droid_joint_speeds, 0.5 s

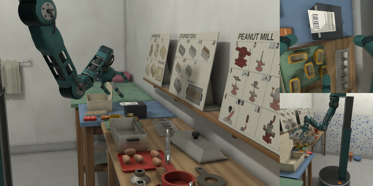R joints -41 22 107 28 -100 76, 458 359 975, 59 27 -76, 70 -63 33, 112, tips 0 -67 153, 55 32 153, -55 32 153. Torso joints 708. Base. Camera 101 -1189 1259, 29 94 -19, 96 -29 0

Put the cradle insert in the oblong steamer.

[0.19, -0.34, 0.06, -0.40, 0.27, -1.61, 0.44, 0.000, 0.026, 0.000, -0.018, -0.010, 0.000, 0.018, -0.010, 0.000, 0.000, 0.000, 0.000, 0.000]
